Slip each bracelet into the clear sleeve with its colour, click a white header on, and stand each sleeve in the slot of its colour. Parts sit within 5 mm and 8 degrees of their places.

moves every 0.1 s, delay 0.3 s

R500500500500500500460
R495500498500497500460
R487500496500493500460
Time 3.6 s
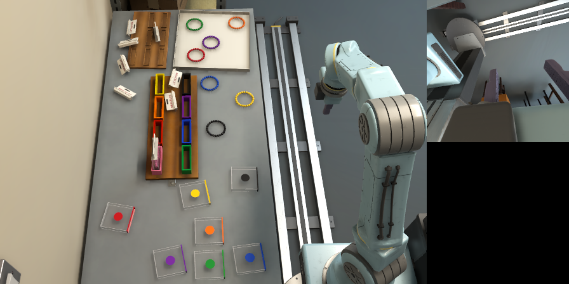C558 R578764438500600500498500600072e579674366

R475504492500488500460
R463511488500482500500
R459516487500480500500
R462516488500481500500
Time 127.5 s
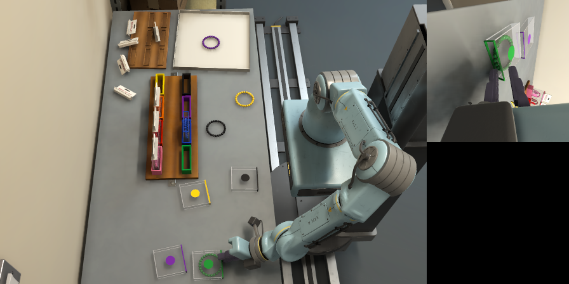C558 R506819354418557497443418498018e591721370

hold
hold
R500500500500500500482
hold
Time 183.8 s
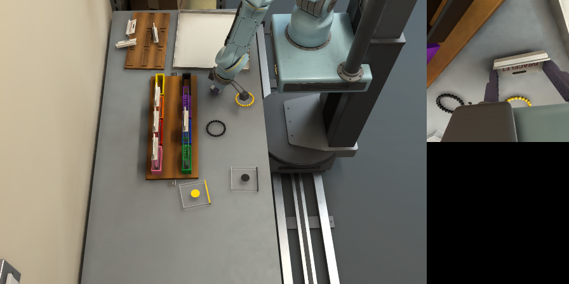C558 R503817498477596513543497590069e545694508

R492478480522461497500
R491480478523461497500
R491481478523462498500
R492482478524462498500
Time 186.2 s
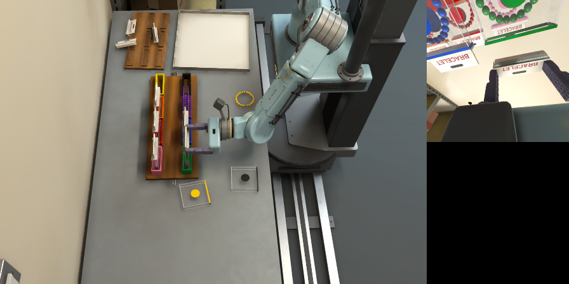C558 R480788439400500498502499400069e572724471

hold
R498503500501500499500
R497507500501500498500
R498510500
R499511500500500499500
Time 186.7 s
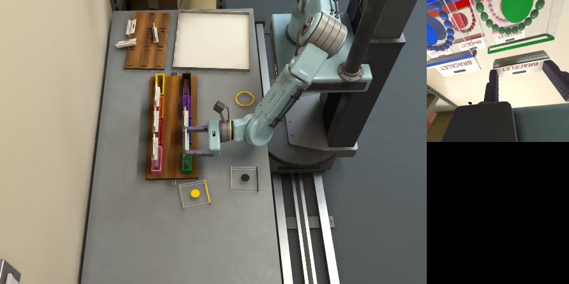C558 R480789439400500498502500400069e572725470

R500513500
R500514501
R500514500
R500519500
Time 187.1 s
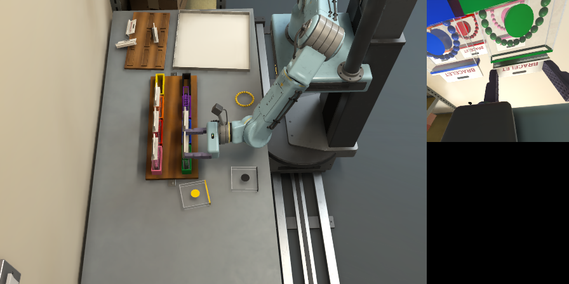C558 R479794439400502498502500400069e570728469

R500523500
R501523499503500497490
R501522499503500496490
R500522499504500496490
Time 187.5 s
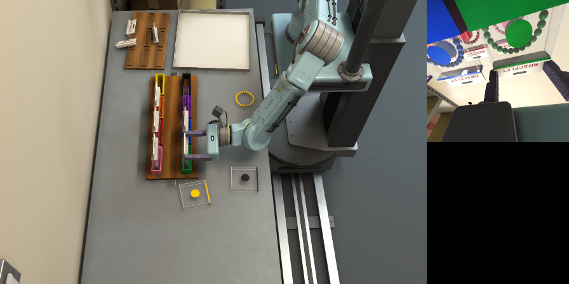C558 R479796439400499498502498400069e570732467

hold
R500522500
hold
hold
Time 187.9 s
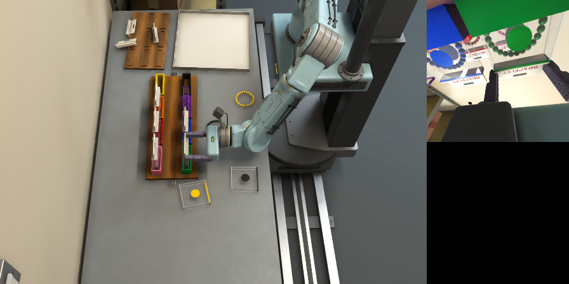C558 R479797439400497499501497400069e571733467

R500515500
R500508500
R500500500
R500494500503500496500
R500494500
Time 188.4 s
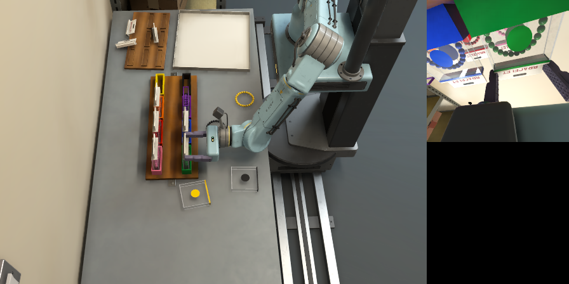C558 R479796439400498498502498400069e571732467

R501496501
hold
hold
R500500500
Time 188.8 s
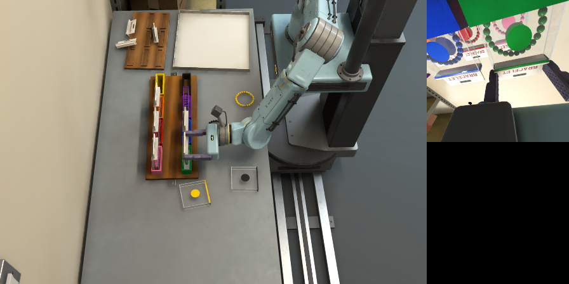C558 R479795439400502498502500400069e571729469

R500503499
R501505499
R501505499
R501504500500500500510
R500503500
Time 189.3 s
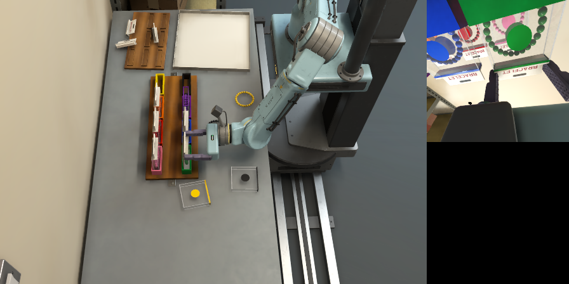C558 R479795439400502498502501400069e571729469

hold
hold
hold
hold
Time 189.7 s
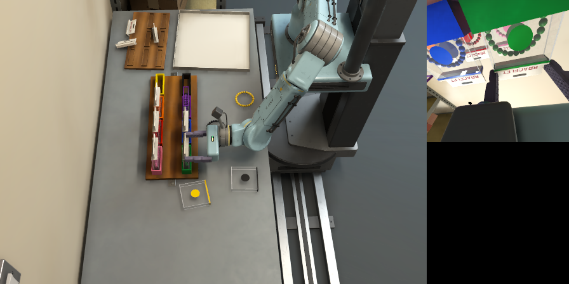C558 R479796439400501498502500400072e571730468

hold
R502503499
R504503500500499499500
R509503500
R512503501499499498490
R512503503494500492490
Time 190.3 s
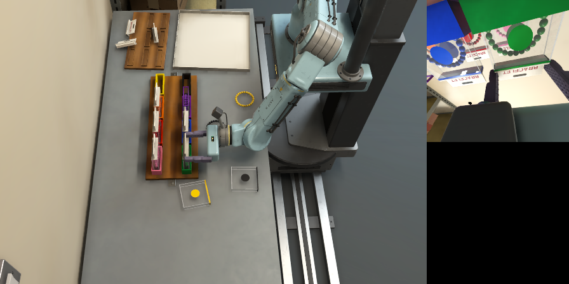C558 R480796439400501498502500400072e571730468

R511503507487501485460e488471517
R513506511481504479460e480463524
R514507513477506475500
R515509514475508473500
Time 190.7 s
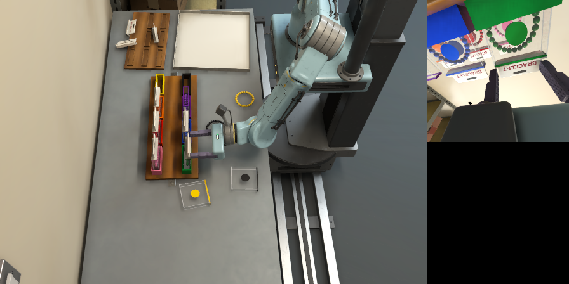C558 R484797440401512497501490401052e570723472

R515510514476511472500
R516510514477514472500
R517510514479516472500
R517511514481518473500
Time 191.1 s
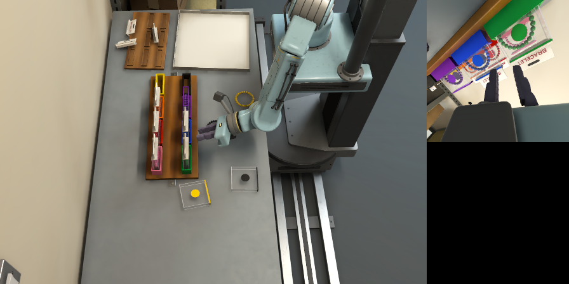C558 R491801446412548498479458411025e560708485

R517511513482520473500
R518512513484522473500
R518512514486523473500
R519512514489524473500
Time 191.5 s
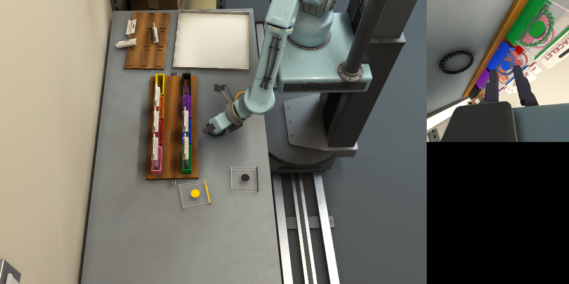C558 R499805452437578499440451437025e549700497

R518512514492525473500
R518513513494525474500
R516513513496523476500
R513512510498518482500
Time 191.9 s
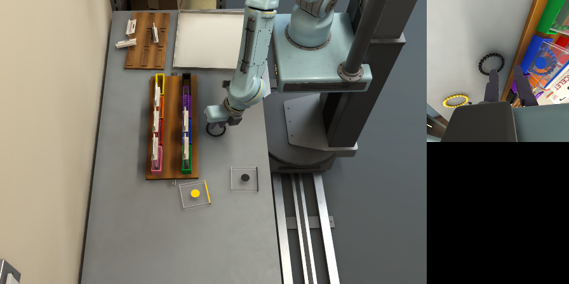C558 R507810458472596500408473473025e536699509

R508511506500511488500
R504507503501505494500
hold
hold
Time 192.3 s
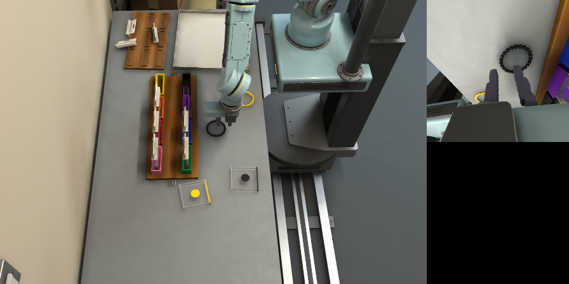C558 R513814462498600500400498500025e526703515

hold
R497507501500502500500
R495513501500504500500
R495515501
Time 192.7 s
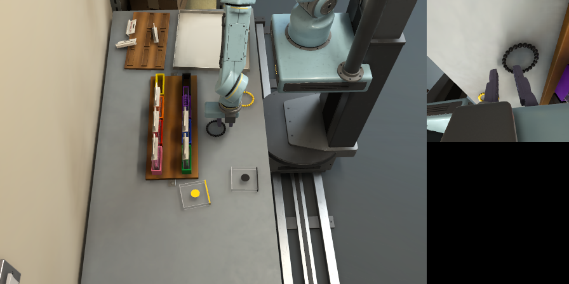C558 R513815462500600500400500501025e525704515

R498513500
R500508500
hold
hold
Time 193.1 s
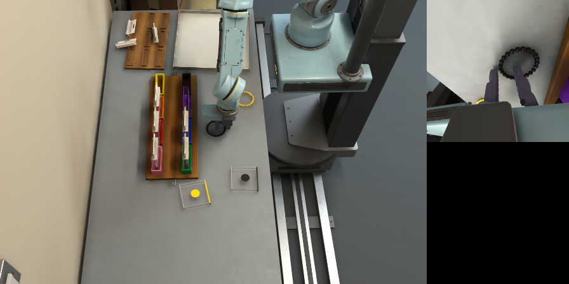C558 R511821462500600500400500504025e523707513

R500500500500500500475
hold
hold
hold
hold
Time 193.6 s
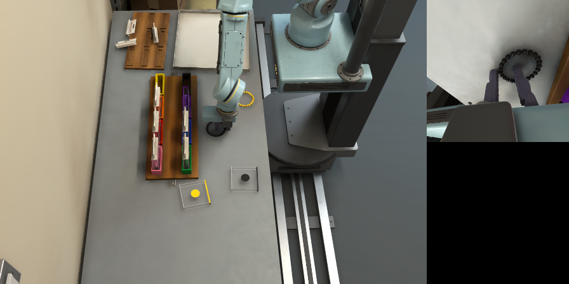C558 R512821462500600500400500504021e523707513

hold
hold
hold
R500490499
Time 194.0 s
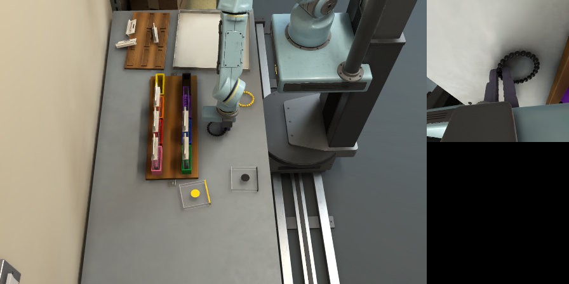C558 R512821462500600500400500504007e523707513

R503481496
R513477486
R524479474
R531482466500499500500
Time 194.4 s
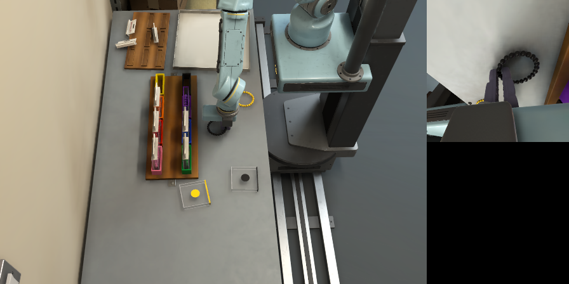C558 R512817462500600500400500504007e524705514

R534486463
R535491462
R536493462
R536496462500499500500e516510476
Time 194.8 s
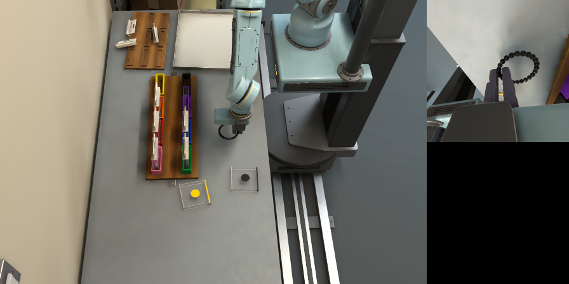C558 R524809448500600500400500503007e532703507

R536498461
R535502462
R534505463499499500500
R530512467
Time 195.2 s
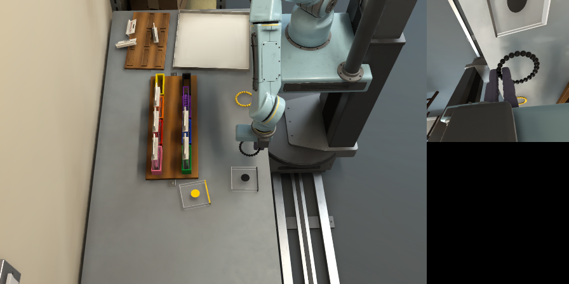C558 R539807431500600500400500503007e540707496

R525517473
R515517484
R507515493
R501509498
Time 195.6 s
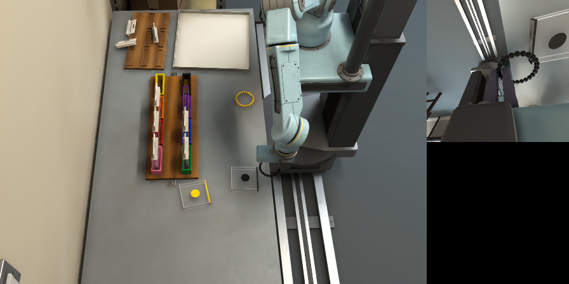C558 R552812417500600500400500502007e547716484

R501503499
hold
hold
R497504501500498500500
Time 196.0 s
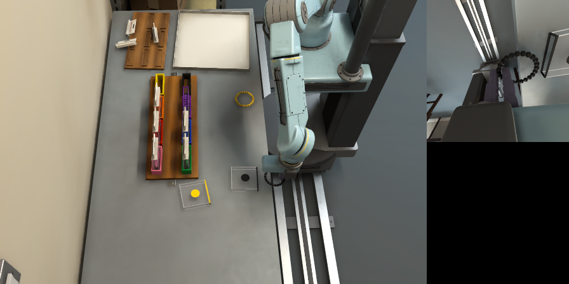C558 R554816415500600499400500502007e548719482

R495509501501496500500
R492511501501497500500
R490508501500498500500
R486505501
R483502500
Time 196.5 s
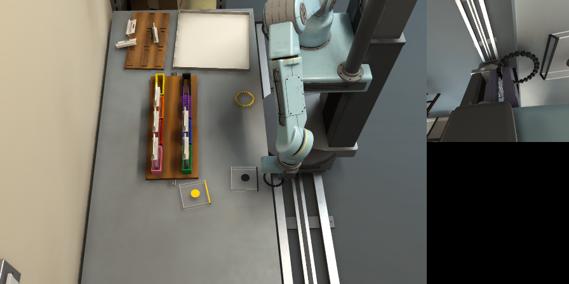C558 R553819415500600500400500499007e547721481

R482501500
R482500500
R484500500
R488500500500500500510
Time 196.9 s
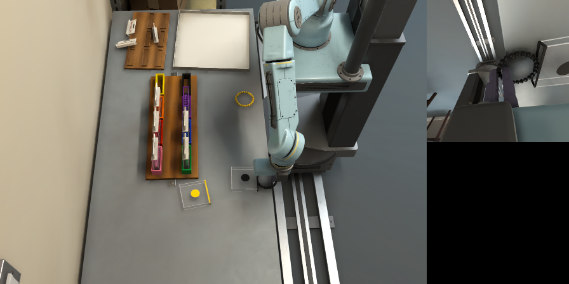C558 R546820415500600500400500497007e543723482

R493500500500500500506
hold
hold
hold
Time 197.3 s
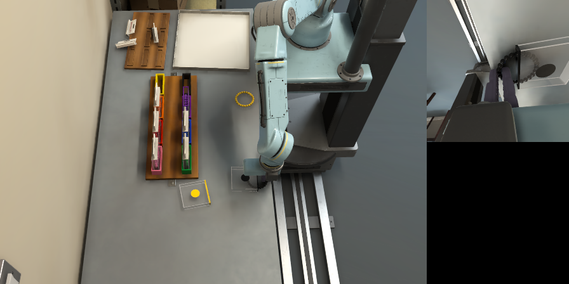C558 R540820415500600500400500497011e541724483

hold
R501500500500501507500
R502499500500501514500
R504496499500502519500
R502495500500503522500
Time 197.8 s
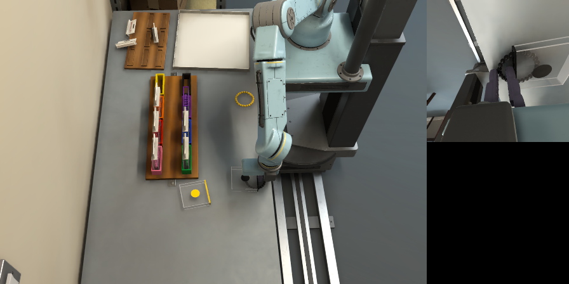C558 R540821416497600500400497498013e542723482

R502495499499502520500
R502497500499501514533
R500498500500501507500
hold
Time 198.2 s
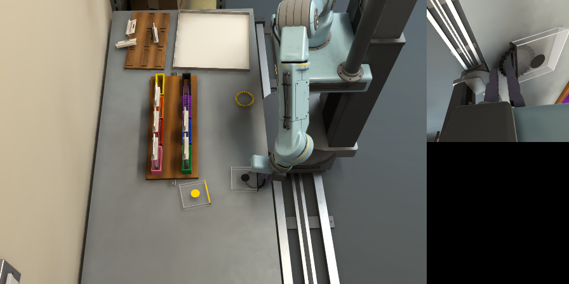C558 R541819415468595501405468501013e559718477

hold
hold
hold
R500501500
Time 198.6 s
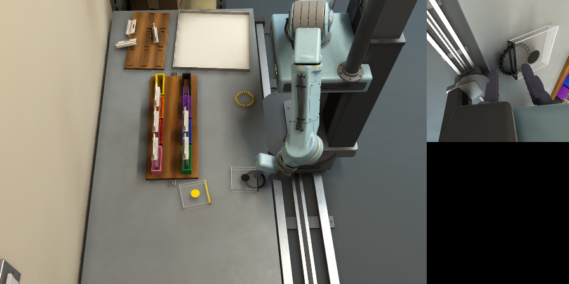C558 R541818415462593501407462502047e563718477

R498505500
R496508500
R490505500
R486501501
R482501501
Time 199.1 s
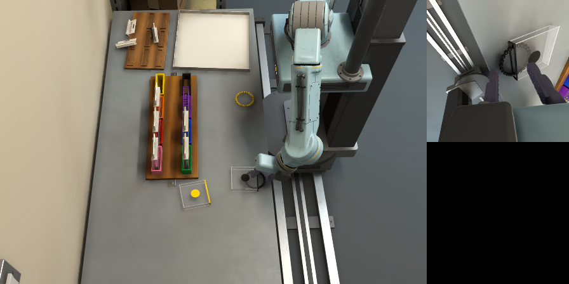C558 R541820415462593501407462502046e562719476

R484500500500500502500
R489500501500500508500e506501497
R497499503500500516500e524500493
R501499505500500522500
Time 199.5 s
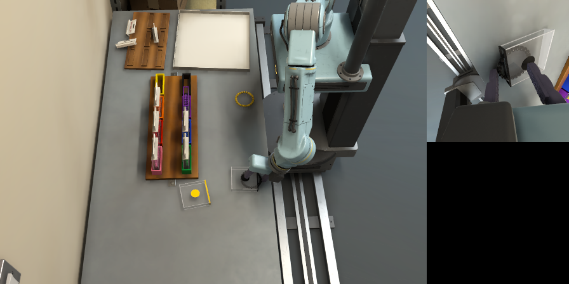C558 R535821416462593501407462502046e559720476

R502499506500500524472
R501499506500500524500
R501499505500500522500
R501499503500500517500
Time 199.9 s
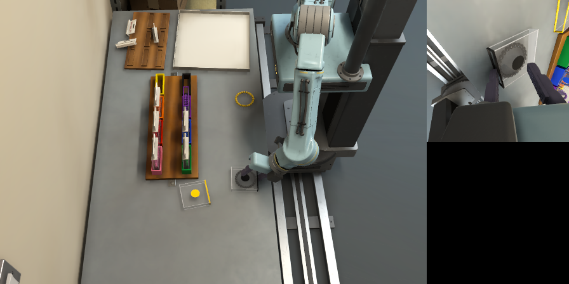C558 R533820417440580501420440502046e573721472

R501499502501500512500
hold
R501499500500500502500
hold
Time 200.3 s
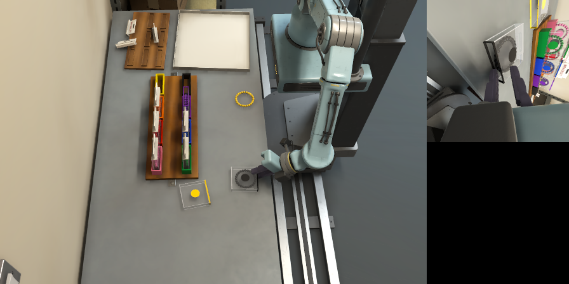C558 R533819419420560501440420501018e586726469

R500500500
hold
R497500500500501500500
R496499499
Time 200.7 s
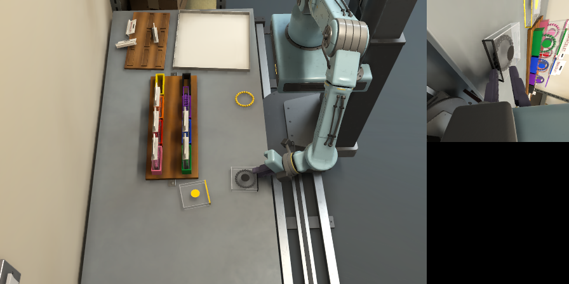C558 R533819419418557502443418501018e587727468

R495500499
R496501500
hold
hold
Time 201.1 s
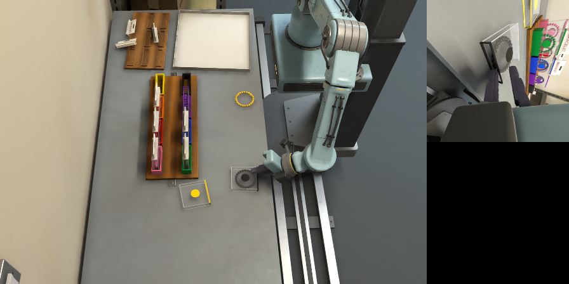C558 R532819419418557502443418502018e586727468

R500501500500500499482
hold
hold
hold
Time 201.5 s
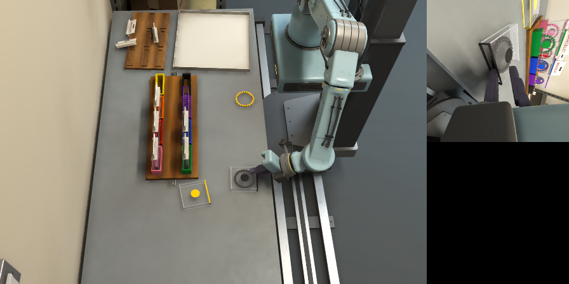C558 R531819419418557502443418502016e586727468

hold
hold
hold
hold
